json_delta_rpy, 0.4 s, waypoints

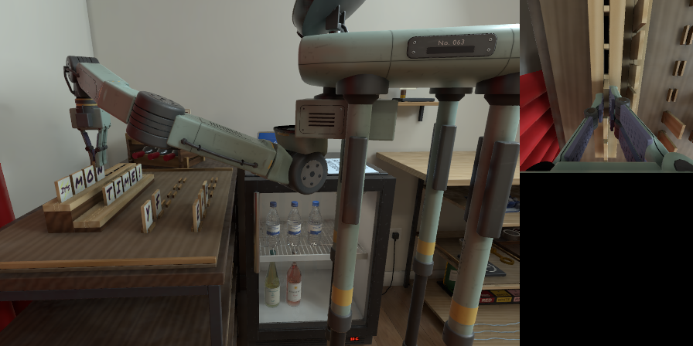R 799 48 1016, 0 0 -100, -96 -29 0, 7. Base. Camera 143 730 1200, 24 -94 -26, -97 -25 0

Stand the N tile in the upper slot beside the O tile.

{"arm": {"position": {"x": 0.0, "y": 0.0, "z": -9.0}, "rotation": {"roll": -0.2, "pitch": 0.1, "yaw": 0.0}, "grip": 0.00}, "base": {"forward": -0.2, "left": -0.1, "turn_left": 0.0}}
